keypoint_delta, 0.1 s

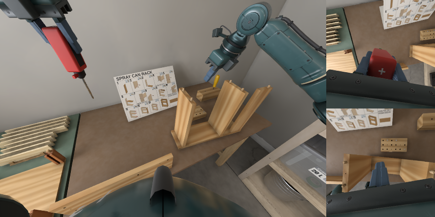R 186 210 423, -21 93 31, 82 0 57, 0. L -263 76 334, 0 97 26, 100 0 1, 42. Base. Head 0 42. Camera 569, 0 67 74, 100 0 0

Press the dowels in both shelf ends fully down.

R457501490487500485490500496 L500499500491501500511501500 B500500500
